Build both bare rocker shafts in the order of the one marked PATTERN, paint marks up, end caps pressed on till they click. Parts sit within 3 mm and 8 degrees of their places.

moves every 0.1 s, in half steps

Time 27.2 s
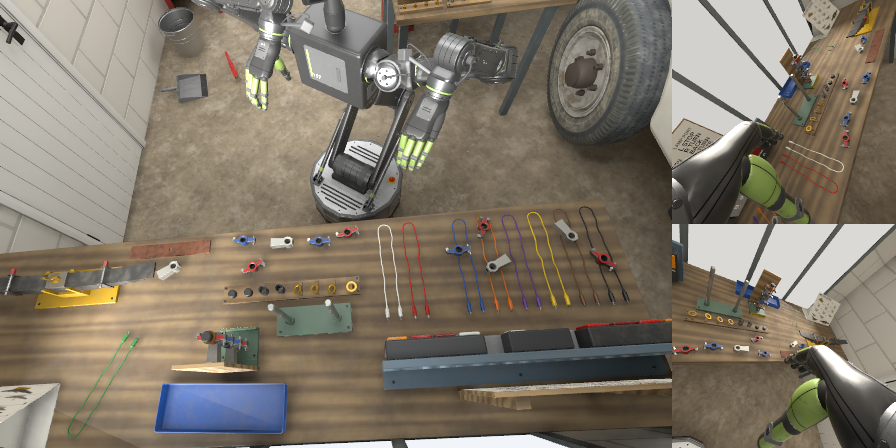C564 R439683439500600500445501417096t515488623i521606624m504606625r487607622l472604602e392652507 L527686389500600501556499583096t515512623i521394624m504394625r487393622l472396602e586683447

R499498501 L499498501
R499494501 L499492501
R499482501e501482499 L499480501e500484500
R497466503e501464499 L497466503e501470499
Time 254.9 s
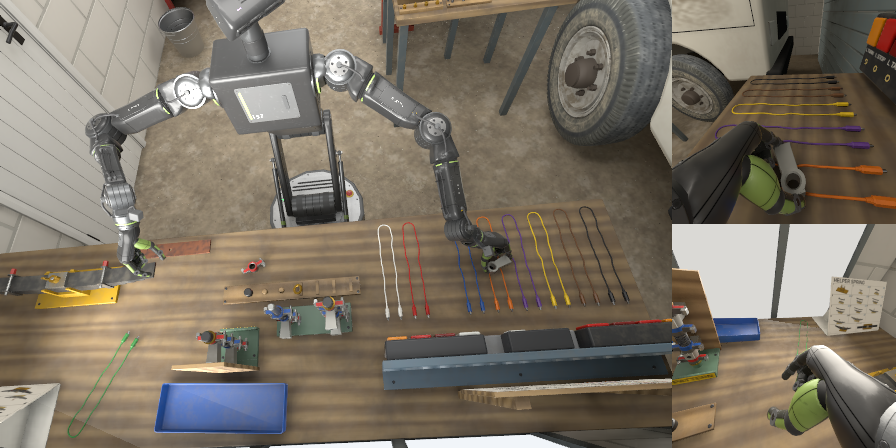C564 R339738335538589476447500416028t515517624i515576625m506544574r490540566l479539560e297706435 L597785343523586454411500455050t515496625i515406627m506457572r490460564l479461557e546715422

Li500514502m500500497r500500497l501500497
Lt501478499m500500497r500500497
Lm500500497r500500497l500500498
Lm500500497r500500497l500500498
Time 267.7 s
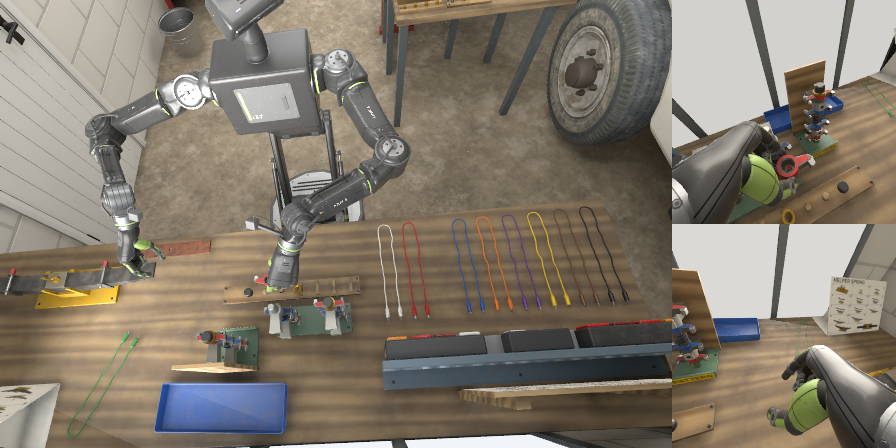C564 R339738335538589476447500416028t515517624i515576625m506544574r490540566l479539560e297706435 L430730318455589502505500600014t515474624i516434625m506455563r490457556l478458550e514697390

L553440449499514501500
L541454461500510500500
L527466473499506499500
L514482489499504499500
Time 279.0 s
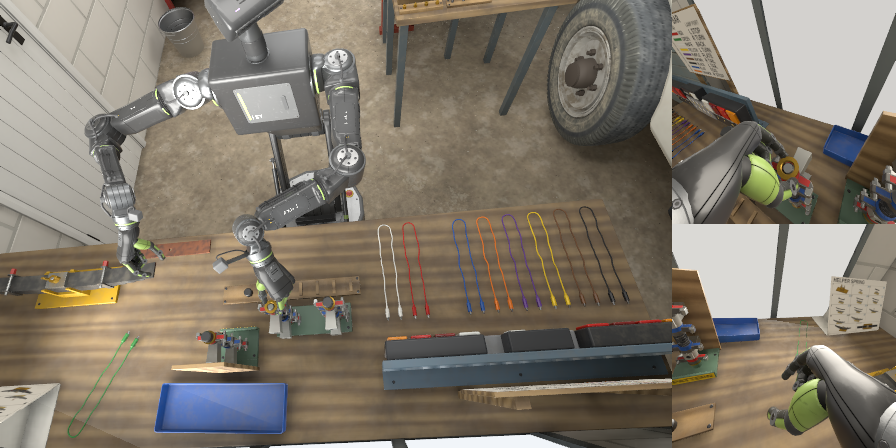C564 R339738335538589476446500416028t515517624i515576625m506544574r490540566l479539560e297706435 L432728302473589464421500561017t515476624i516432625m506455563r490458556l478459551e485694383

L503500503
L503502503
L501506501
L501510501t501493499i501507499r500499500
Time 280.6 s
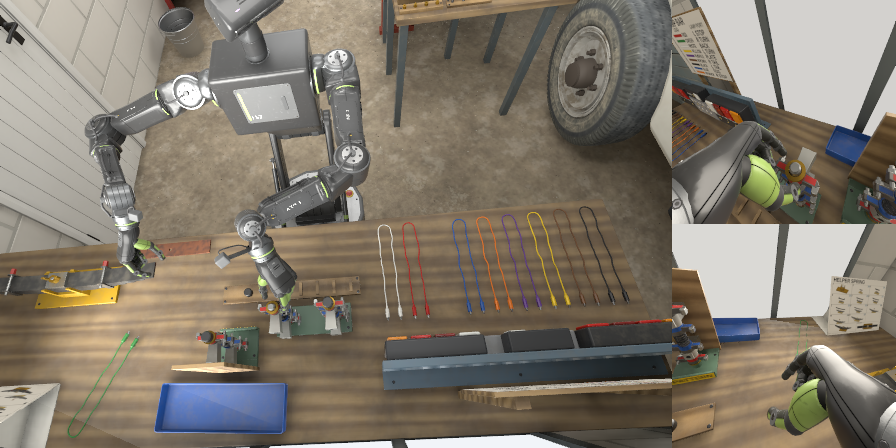C564 R339738335539589476447500415028t515517624i515576625m506544574r490540566l479539560e297706435 L435725305473589464421500561027t516482624i515425626m506457574r490460565l478460558e490692383

L522480561501522499500l500500502
L509498568500532497500
L489520568501538496500
L471540561503538497500
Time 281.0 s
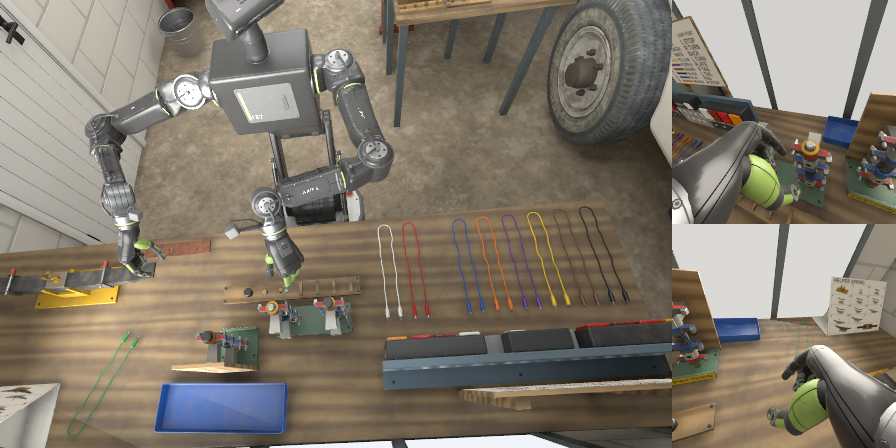C564 R339738335538589476447500415028t515517624i515576625m506544574r490540566l479539560e297706435 L436725319467590470435502576027t516482624i515424626m506456574r490460566l478460559e504694386

L455554551503538497500l501501500e514524506
L449564540503538497500
L444570532501540499500
L439578525501540499500
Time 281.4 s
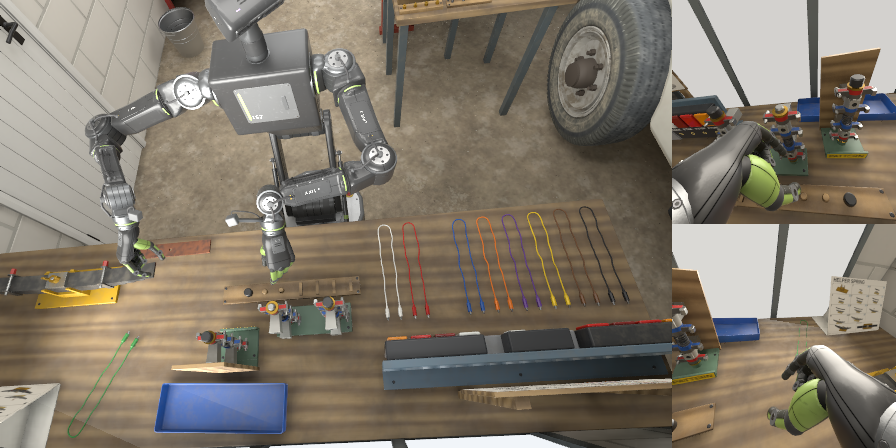C564 R339738335539589476446500416028t515517624i515576625m506544574r490540566l479539560e297706435 L424739328462591482461501592027t516482624i515424626m506456574r490460566l479461559e505701387

L436580516501538499500e473538499
L436582505500538497500e462532496
L435584498500538497500
L436582491500536497500
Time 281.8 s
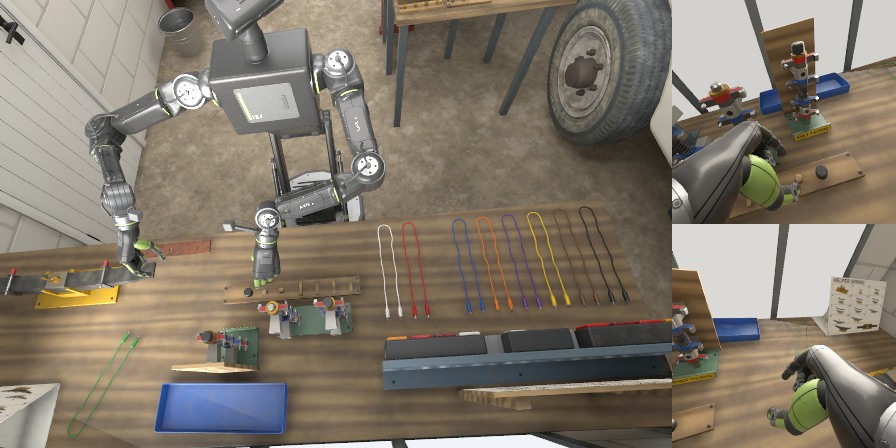C564 R339738335538589476446500416028t515517624i515576625m506544574r490540566l479539560e297706435 L409758330461592495489501599027t516482624i515424626m506456574r490460566l479461559e497709386

L443576484500532497500
L455562483500526500500
L467546485500520500500
L480528489499512499500
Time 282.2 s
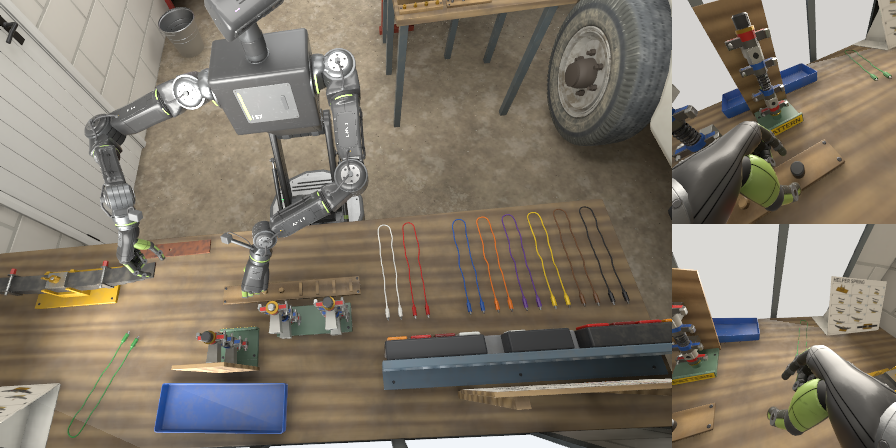C564 R339738335538589476446500416028t515517624i515576625m506544574r490540566l479539560e297706435 L398773327463593504510500599027t516482624i515424626m506456574r490460566l479461559e486715387

hold
L501498501499500501500
hold
L503498500
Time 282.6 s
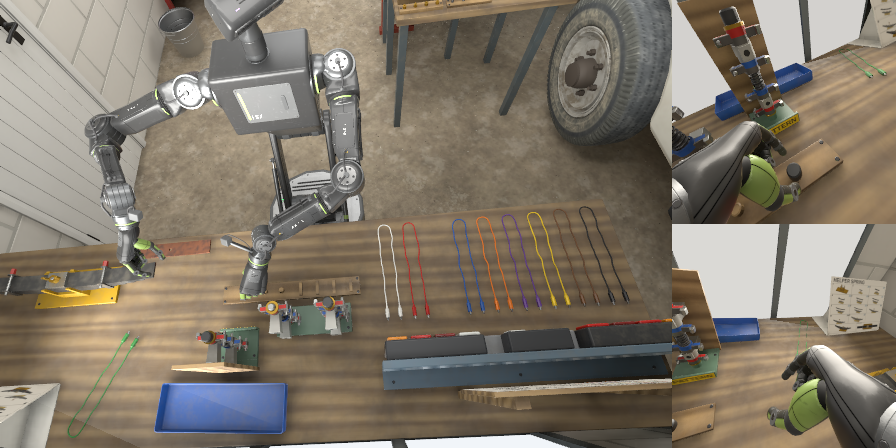C564 R339738335538589476447500416028t515517624i515576625m506544574r490540566l479539560e297706435 L397774326463593504512500599027t516482624i515424626m506456574r490460566l479461559e485716387

hold
hold
L494516497t500497500i500503500
L490534493t500493499i500508499m500500498r500500499l500499499e469510503
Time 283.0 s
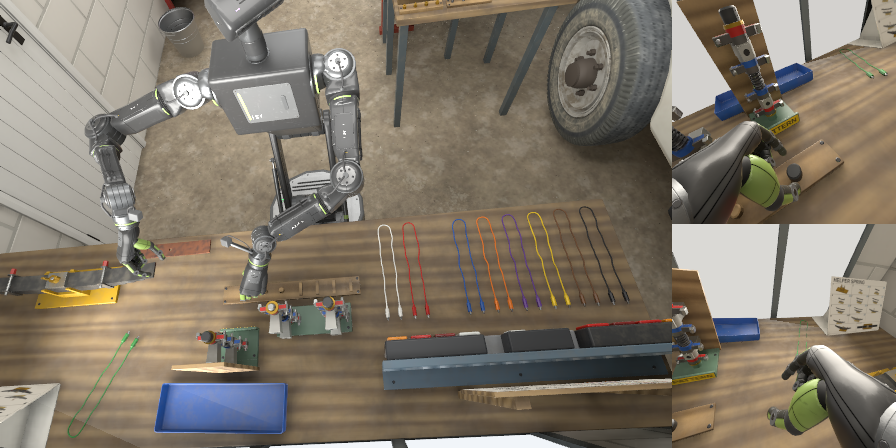C564 R339738335538589476447500416028t515517624i515576625m506544574r490540566l479539560e297706435 L397776325463593504512500599026t516482624i515425626m506456574r490460566l479461559e484717387

L494538494t500498500i500503500m499500500r499500500l500499500
L500528500500500500500t500494499i500506499m500500499r500500499l500500499
L501520504t499497500i499504500m500500501r500500501l500500501
L503510503m500500501
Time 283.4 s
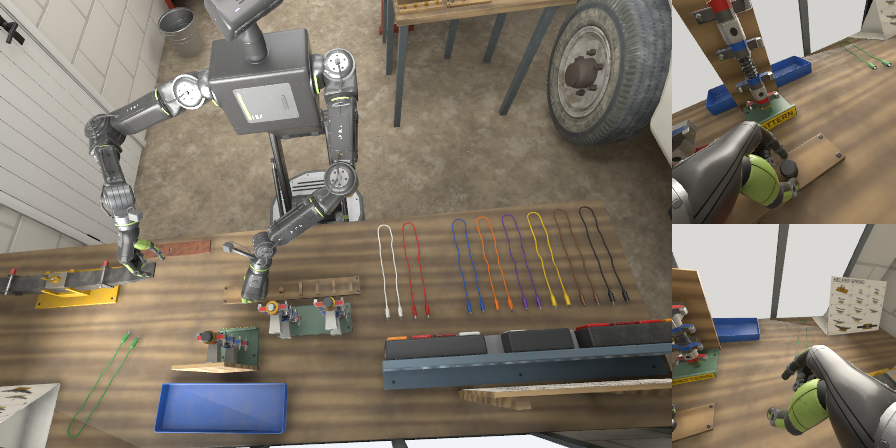C564 R339738335538589476446500416028t515517624i515576625m506544574r490540566l479539560e297706435 L396783325463593505512500599016t515476624i515432625m506457573r490460565l479461559e480719388

Lt500498501i500503501
Lt500497500i500504500
Lt500496500i500505500
Lt500498500i500502500
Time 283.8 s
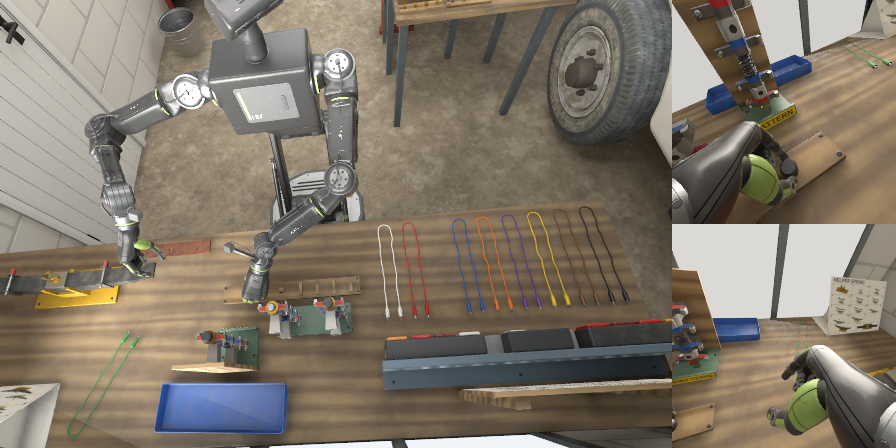C564 R339738335538589476447500416028t515517624i515576625m506544574r490540566l479539560e297706435 L396783324463593505512500599013t515474624i515434626m506457574r490460566l479461560e480720388

L501494501t500496499i501505499r500500499l500500499
L501484501t501492498i502509497m500500497r500500497l500500498
L503468503t501488497i502513496l501500497
L507448501m500500497r500500497
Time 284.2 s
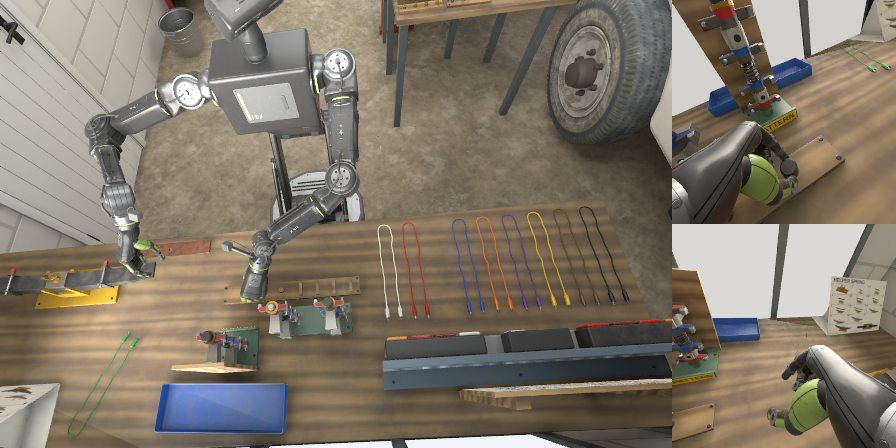C564 R339738335538589476447500416028t515517624i515576625m506544574r490540566l479539560e297706435 L396779324463593504512500599012t515473624i516436625m506457571r490460564l479461557e481718388

L511430500i501511497m500500497r500500497l501499498
L518414498m500500497r500500497l501500498e527452487
L527402496m500500497r500500497l500500498e532444487
L537400494e535448490
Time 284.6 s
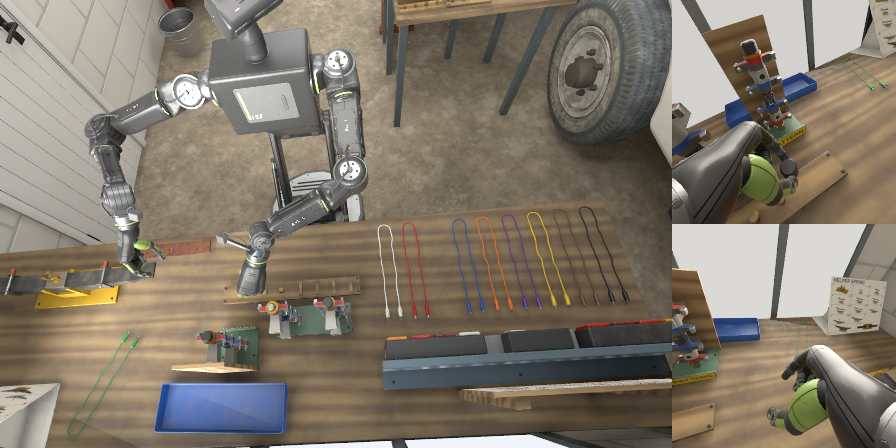C564 R339738335539589476447500415028t515517624i515576625m506544574r490540566l479539560e297706435 L400760323463593504512500599012t515473624i515436625m506456568r490460560l479460555e488709385

L542402491m500500497r500499497l500500498e537450494
L548406488e538452498
L554410485m500500497r500499498l500499498e538452501
L561416481
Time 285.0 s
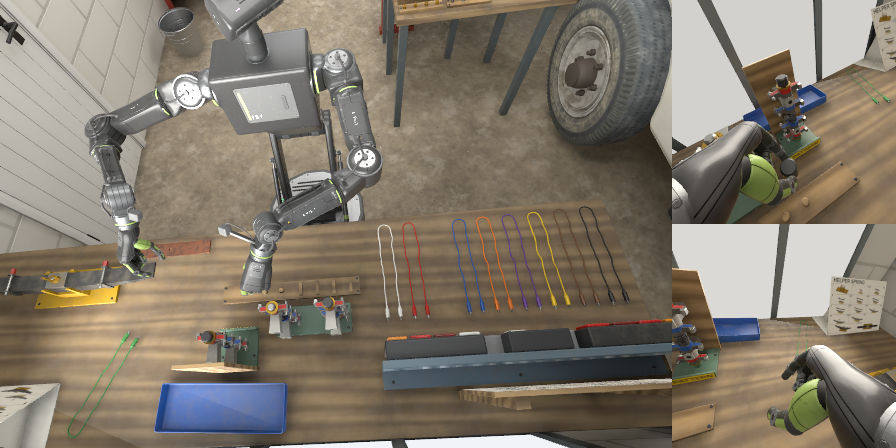C564 R339738335539589476447500415028t515517624i515576625m506544574r490540566l479539560e297706435 L411740320463593504512500599012t515473624i515436625m506456565r490459558l479460553e497698384

L568420477m500499498r499499498l500499498
L575428472
L577436467
L576452463m500499499r500498499l500499499
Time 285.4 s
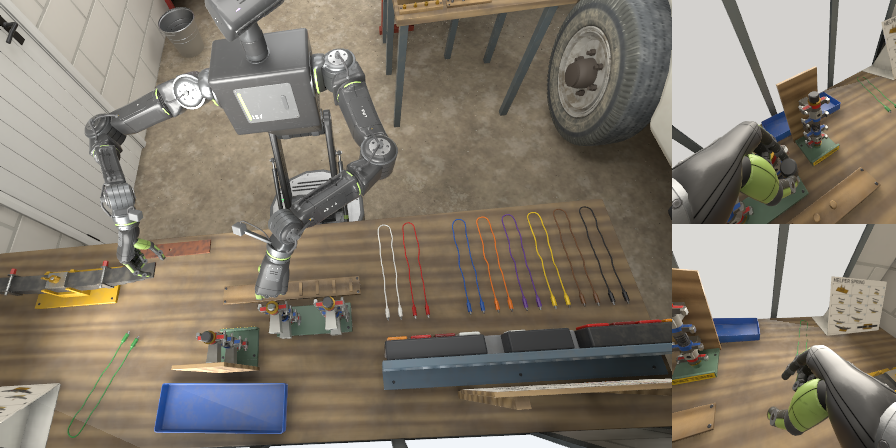C564 R339738335538589476447500416028t515517624i515576625m506544574r490540566l479539560e297706435 L427725313463593505513500599012t515473624i515436625m506455563r490458556l478459551e505691386

L570466463
L556480466
L539492474
L520498489
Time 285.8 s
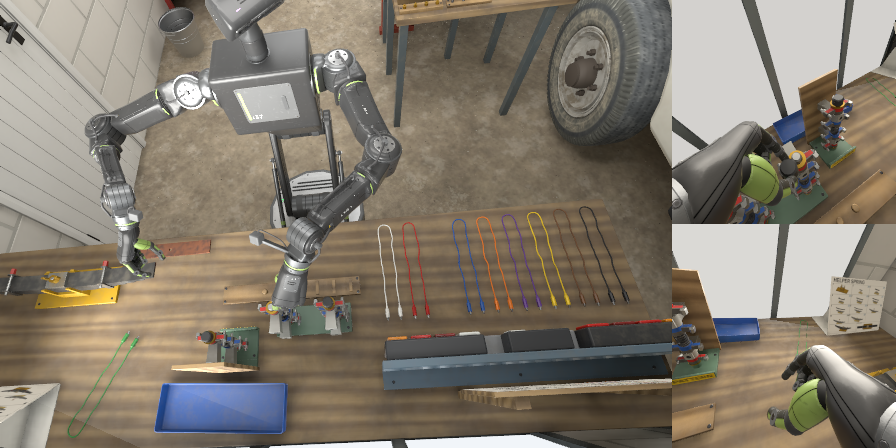C564 R339738335538589476446500416028t515517624i515576625m506544574r490540566l479539560e297706436 L438722306463593505513500599012t515473624i515436625m506455563r490457555l478458550e507690387

hold
L501496501
hold
hold
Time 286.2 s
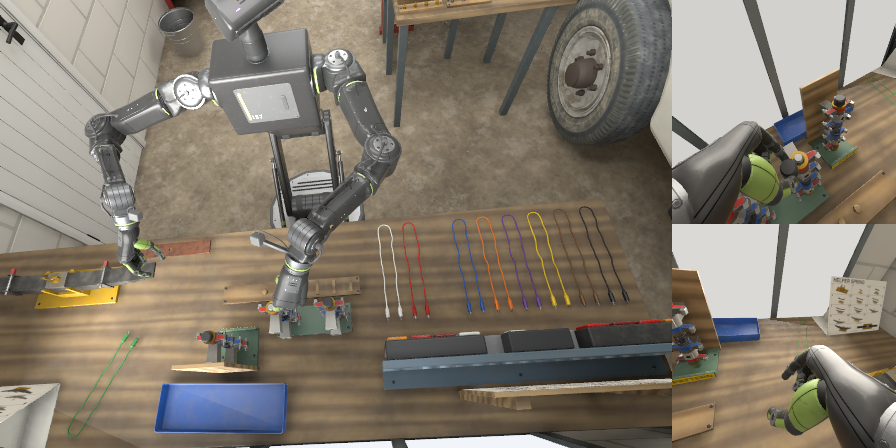C564 R339738335538589476446500416028t515517624i515576625m506544574r490540566l479539560e297706436 L438722305463593505513500599012t515473624i515436625m506455563r490457555l478458550e507690387

L487502490
L472504480e455494486
L470504482
L480504486
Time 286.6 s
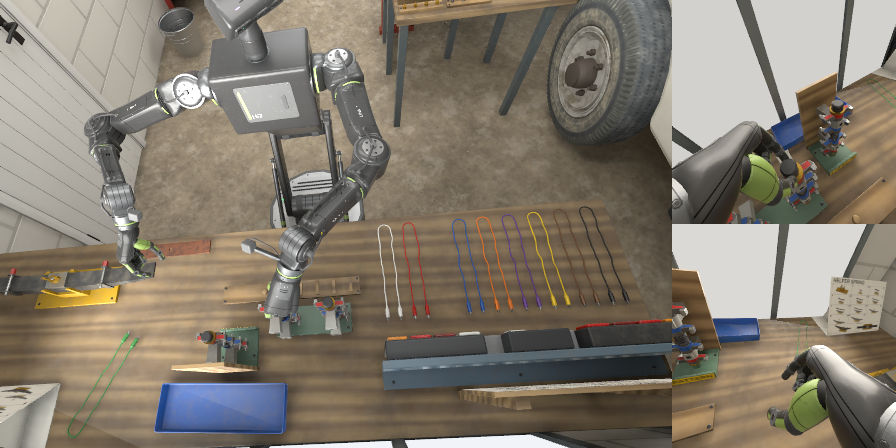C564 R339738335538589476446500416028t515517624i515576625m506544574r490540566l479539560e297705436 L433723301463593505513500599012t515473624i515436625m506455563r490457555l478458550e501689385

L494508494
L501506501
L504508504
L503510503
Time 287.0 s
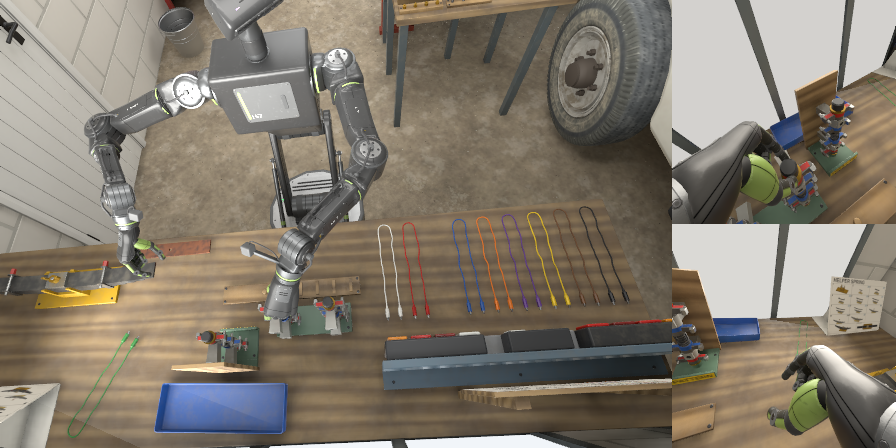C564 R339738335538589476447500416028t515517624i515576625m506544574r490540566l479539560e297705436 L432726301463593505513500599012t515473624i515436625m506455563r490457555l478458550e499691385

L501506501
hold
hold
hold
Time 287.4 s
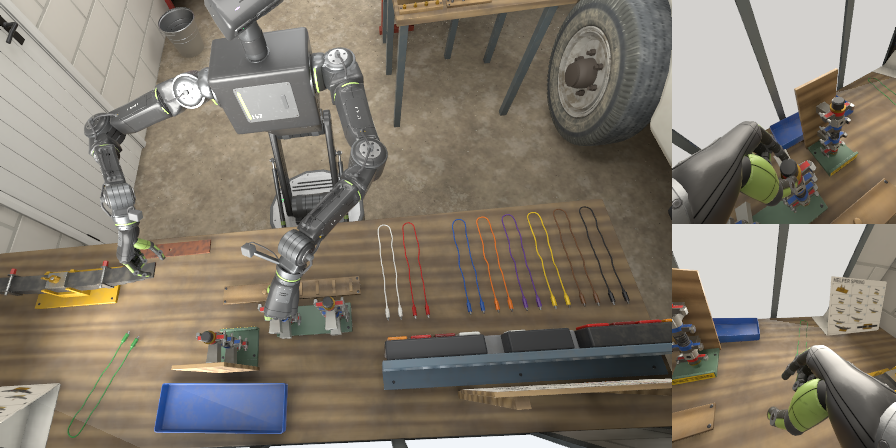C564 R339738335538589476447500416028t515517624i515576625m506544574r490540566l479539560e297705436 L432726301463593505513500599013t515473624i515436625m506455563r490457555l478458550e499691385

L503502503t502484496i502513496m500500501r500500501l501500501
L503504503t503474491i504523491m500501501r500501501l501501501
L501504501t504465486i506531486
Li506532485
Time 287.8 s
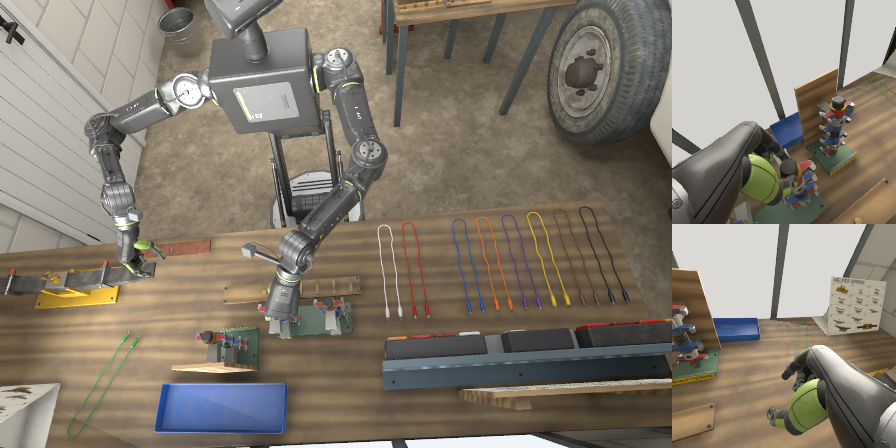C564 R339738335538589476447500416028t515517624i515576625m506544574r490540566l479539560e297705436 L432727301463593505513500599011t515472624i515437625m506456563r490458557l478459551e499691385

Lt504465485l500499500
L501504501m500499499r500499499
L501508501
L501512501
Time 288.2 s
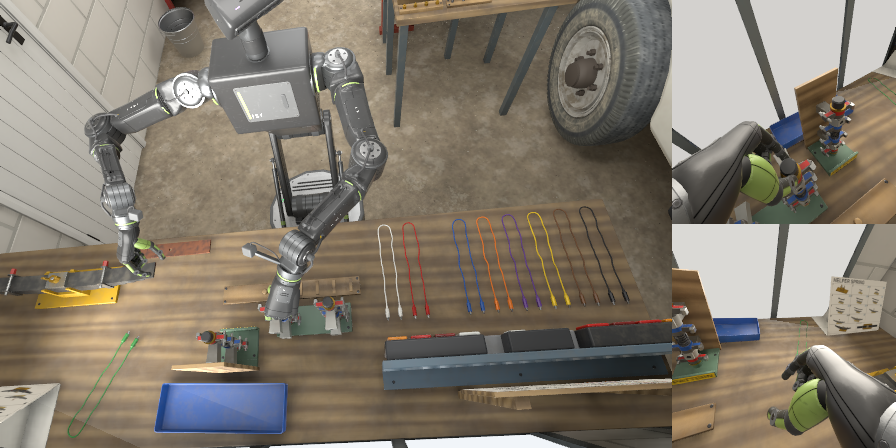C564 R339738335538589476447500416028t515517624i515576625m506544574r490540566l479539560e297705435 L432727301463593505513500599011t516472624i516437625m506455563r490457556l478458551e499692385

L501516501
L501520501
L501524501
L501524501
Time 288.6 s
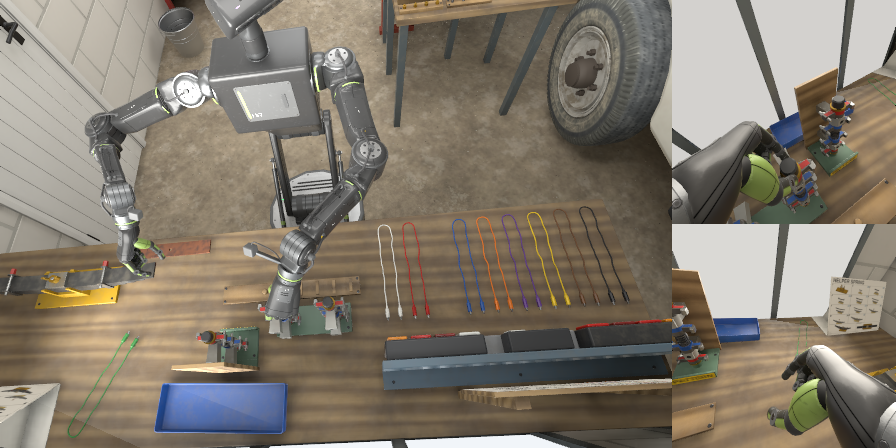C564 R339738335538589475447500416028t515517624i515576625m506544574r490540566l479539560e297705435 L432728301462592504513501599011t516472624i516437625m506455562r490457556l478458551e499692385

L500524500
L500522500t503467486i506533484
L500506503
L501496501
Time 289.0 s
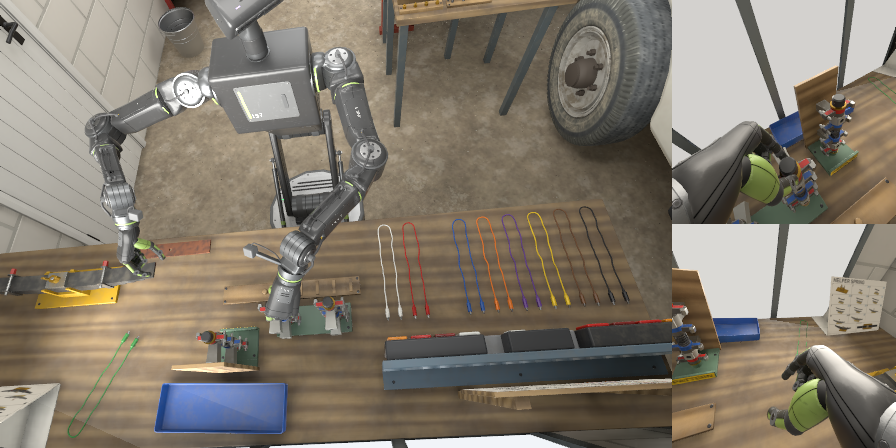C564 R339738335538589476446500416028t515517624i515576625m506544574r490540566l479539560e297705435 L432728301463593505513500599010t517472624i515438625m507455562r490457556l478458551e499693385

L501488501
L500482503
hold
hold
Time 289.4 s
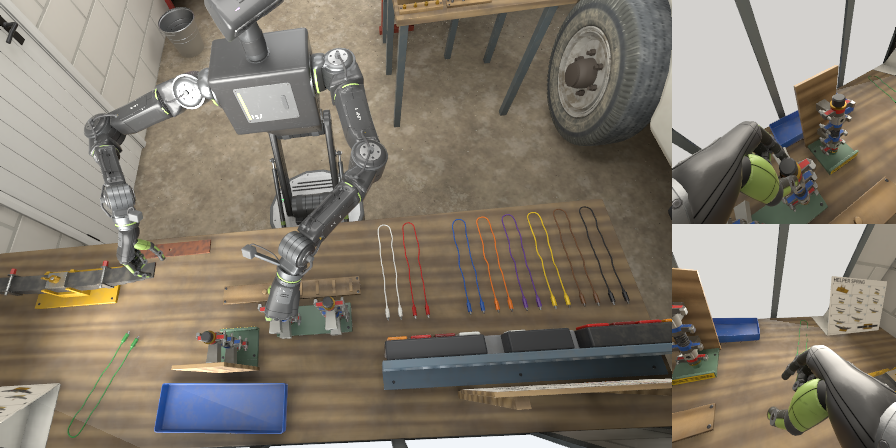C564 R339738335538589476446500416028t515517624i515576625m506544574r490540566l479539560e297705436 L432728301463593506513499599011t516472624i515438625m507455562r490457556l478458551e499692385

L503486503t502474491i504524490
L503490503t501491498i502509498
L500490503t500501500i499499500
Lt499503500i495497500
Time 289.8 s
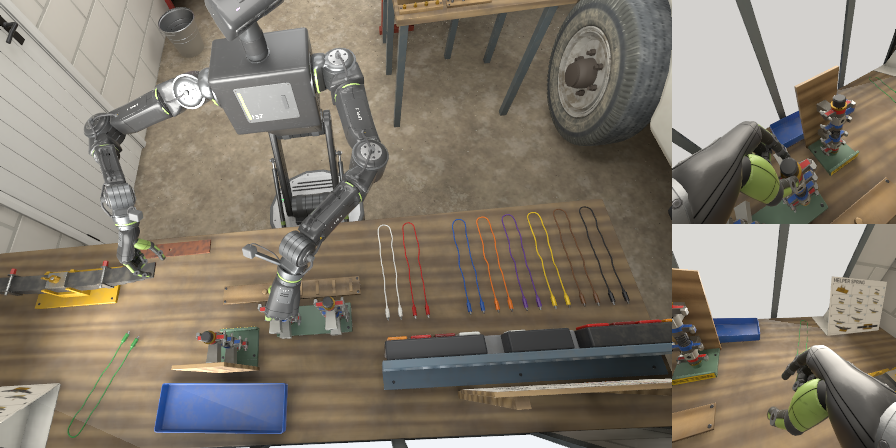C564 R339738335538589476447500415028t515517624i515576625m506544574r490540566l479539560e297705436 L432728301463593505512500599014t516475625i517436626m507455562r490457556l478458551e499692385

Lt500504499i498496499
Lt500506499i498492499m500501505r500502503l501502503
Lt499504500i498493500m500502507r500501503l500501503
Lt499502501m500501508r500502506l501502505
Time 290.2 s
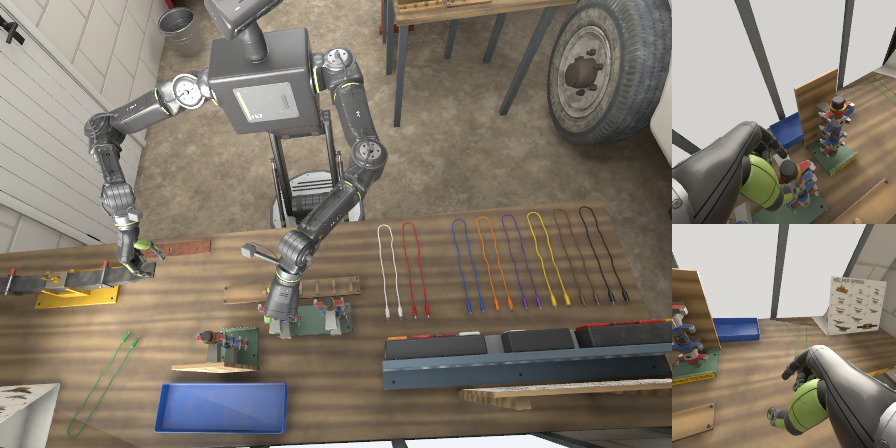C564 R339738335538589476446500416028t515517624i515576625m506544574r490540566l479539560e297705436 L432727301463593505513500599023t516480624i515428625m507456568r490458559l478459554e499692385

Lt499499501i500499501m500500506r500501504l500501503
Lm500500502
Lt500499500m500500502r500500502l500500502
L503500506m500500502r500500502
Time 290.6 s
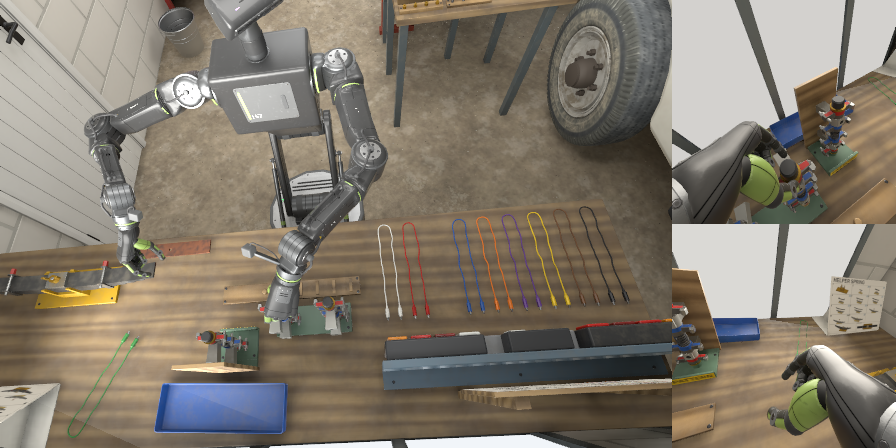C564 R339738335538589476446500416028t515517624i515576625m506544574r490540566l479539560e297705436 L432727301463593505513500599022t515479625i515428626m507457572r490459563l478460557e499692385

Lr500500502
Lr500500502l500500502
hold
hold
L504480501r500501501l501501500
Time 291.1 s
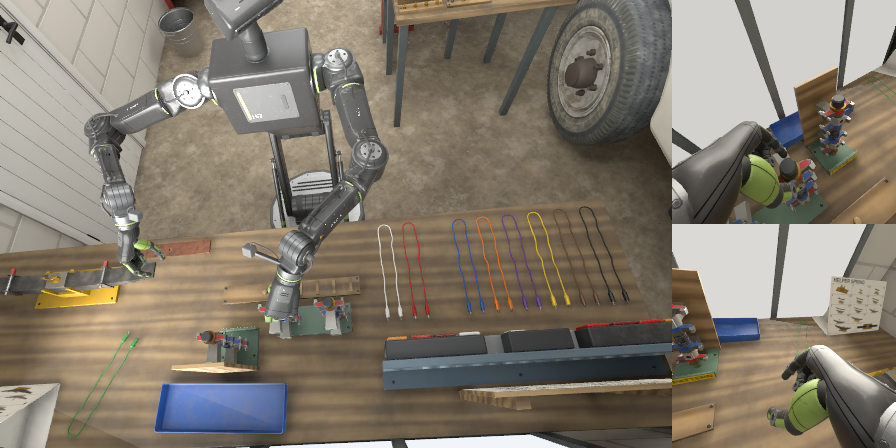C564 R339738335538589476446500416028t515517624i515576625m506544574r490540566l479539560e297705436 L432727301463593505513500599022t515479625i515428626m507456574r490459565l478460559e499692385

L509460506t500505500i500495500
L514448528t500512500i500488500
L525448555e560470519
Re501506496 L533460580m500500501
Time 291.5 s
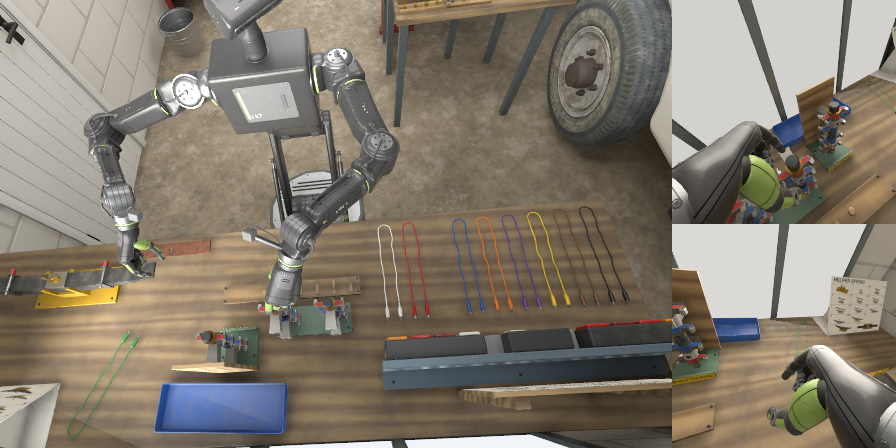C564 R339738335539589476447500415028t515517624i515576625m506544574r490540566l479539560e297705436 L436717308463593504512501599037t515489625i515417626m507456574r490460566l479461559e506687387

L536480600
L536500609
L533506606e577498545
L531518600
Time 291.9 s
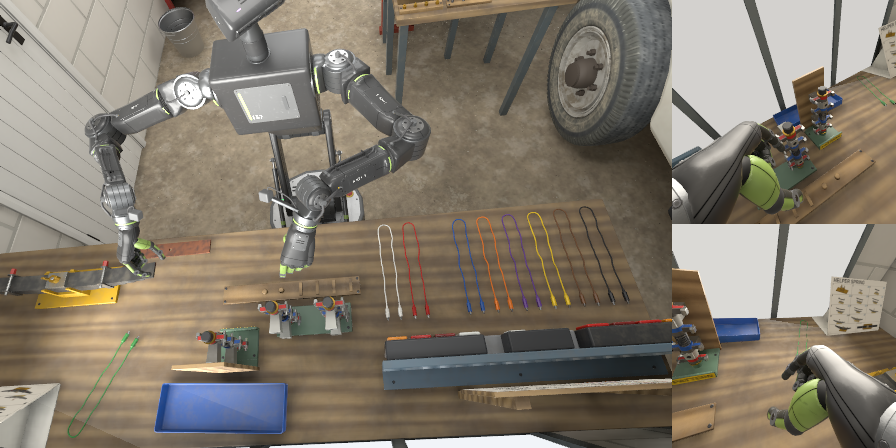C564 R339738335538589476447500415028t515517624i515576625m506544574r490540566l479539560e297706436 L444717331463593504512501599039t515491625i515416626m507456575r490460566l479461559e525687396

L528520592
L522518572
L516514552
L509508528
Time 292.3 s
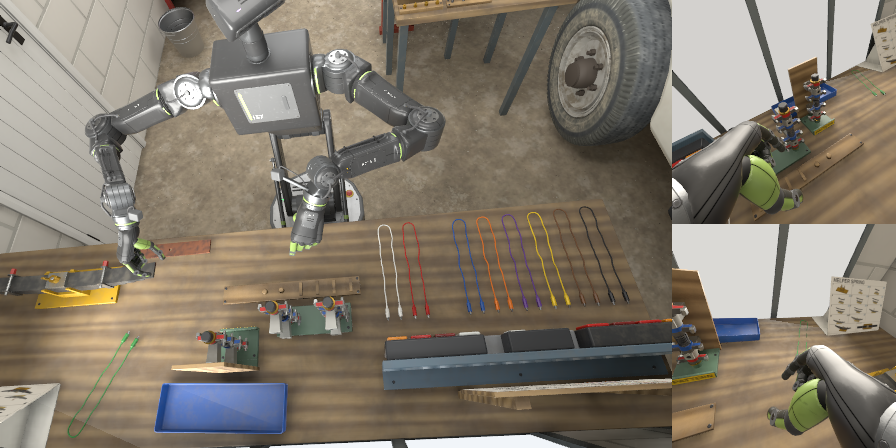C564 R339738335539589476447500415028t515517624i515576625m506544574r490540566l479539560e297706435 L448721345463593504512501599039t515491625i515416626m507456575r490460566l479461559e535689404

L504502510
hold
hold
hold
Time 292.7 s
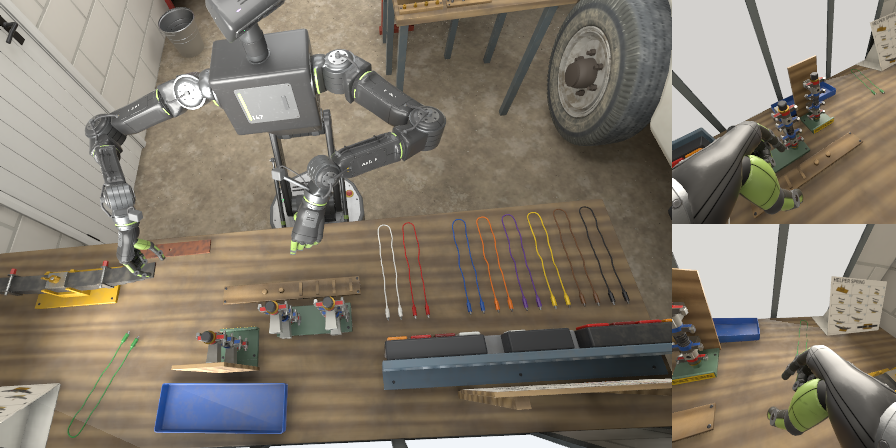C564 R339738335538589476447500416028t515517624i515576625m506544574r490540566l479539560e297706435 L448721345463593505512500599039t515491625i515416626m507456575r490460566l479461559e536689404

hold
hold
hold
hold
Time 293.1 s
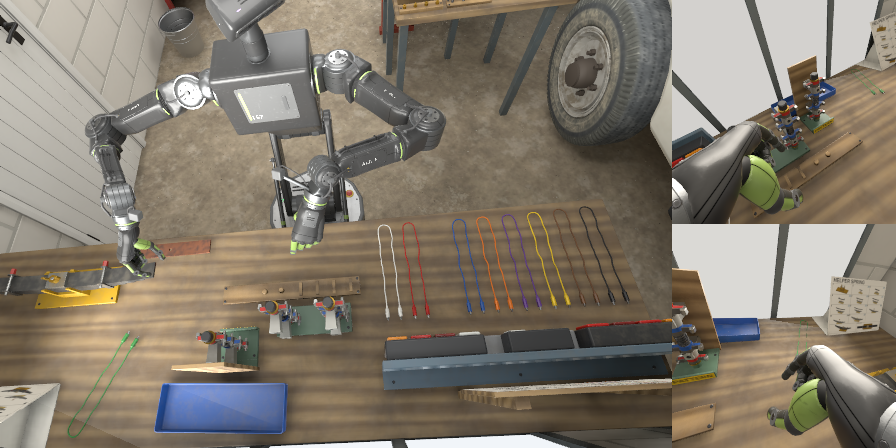C564 R339738335538589476447500416028t515517624i515576625m506544574r490540566l479539560e297706435 L448721345463593505512500599039t515491625i515416626m507456575r490460566l479461559e536689404

done
